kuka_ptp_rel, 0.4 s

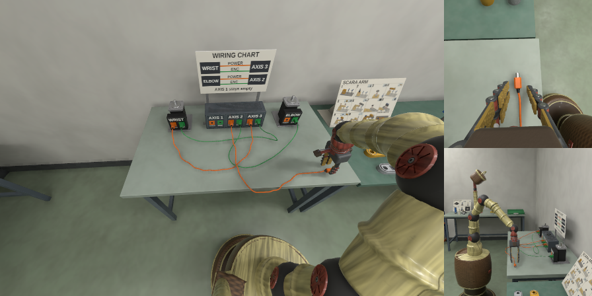R joints 15 4 24 102 -24 41 72, 549 -212 50, 11 -31 -95, -94 -34 0, 42. Torso joints 39. Camera 47 209 703, 58 16 -80, 26 -96 0

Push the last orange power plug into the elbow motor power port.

PTP_REL {A1 0.24, A2 0.22, A3 0.53, A4 0.25, A5 -0.32, A6 -1.24, A7 -0.14}
